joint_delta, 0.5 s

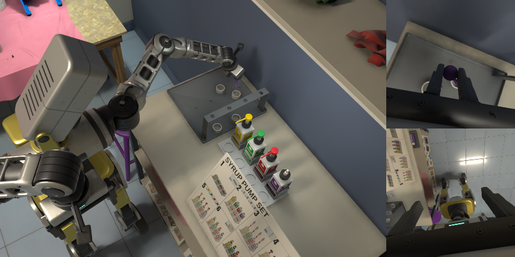R joints 161 4 -123 64 -19 107 -131, 340 -25 587, 0 0 -100, 0 -100 0, 110. L joints 87 126 -117 64 87 -40 38, -27 821 113, -2 48 -88, 100 4 0, 25. Torso joints 481. Base. Camera 642 -20 1302, -40 36 -84, 62 78 4

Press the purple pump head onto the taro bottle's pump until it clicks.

R499501501503499498501500 L382532708719486396505490 B500500500
